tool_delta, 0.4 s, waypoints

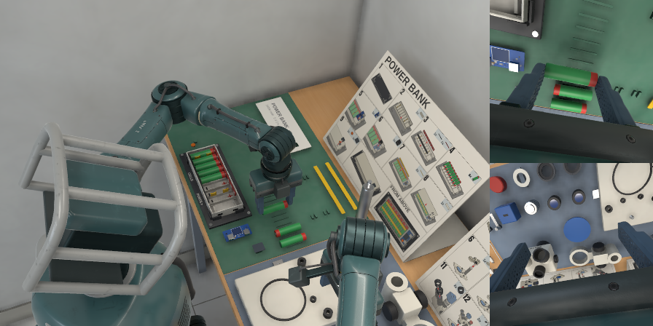R 154 855 415, 0 100 0, -36 0 93, 110. L 61 1066 790, 1 100 0, 94 -1 35, 64. Base. Camera 1125, -1 76 65, 100 1 0

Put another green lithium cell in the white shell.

R500500500 L591431495500500500491 B500500500
